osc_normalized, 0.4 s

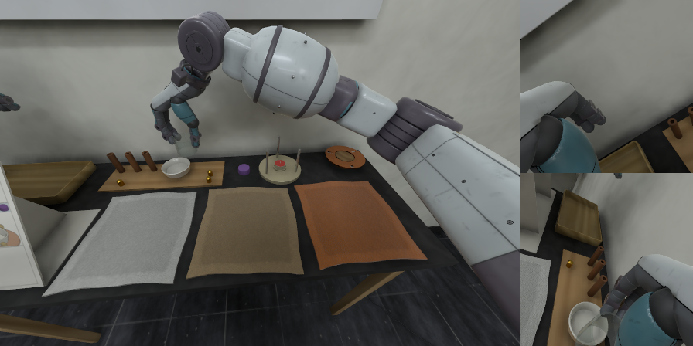R 707 171 156, 1 0 -100, 40 91 1, 51, tips 22 20 153, 30 92 155, 5 92 154. L 659 557 259, 0 0 -100, -100 0 0, 119, tips 21 13 152, 30 -130 154, 6 -130 154. Base. Head -5 42. Camera 262 -7 412, 74 -6 -67, -9 -100 0

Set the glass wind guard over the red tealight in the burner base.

[0.023, -0.402, 0.075, 0.004, -0.004, -0.211, 0.39, 0.000, 0.000, 0.000, 0.000, 0.000, 0.000, 0.000, 0.000, 0.000, 0.000, 0.000, 0.000, 0.000, 0.000, 0.000, -1.00, 0.000, 0.000, 0.000, 0.000, 0.000, 0.000, 0.000, 0.000, 0.000, 0.000, 0.000, 0.000, 0.000, 0.000]
